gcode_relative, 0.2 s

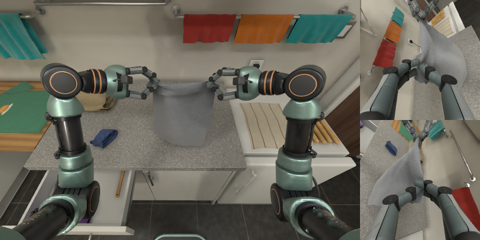R 540 -100 516, 52 74 -43, 64 0 77, 0, tips 0 -4 143, 12 -4 143, -12 10 146. L 542 85 518, 51 -75 -43, -64 1 -77, 0, tips 0 7 146, 12 -8 148, -12 -11 147. Base. Head 0 50. Camera 131 0 837, 64 0 -77, 0 -100 0

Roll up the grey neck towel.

T2 G91 G1 X0.5 Y-0.2 Z0.1
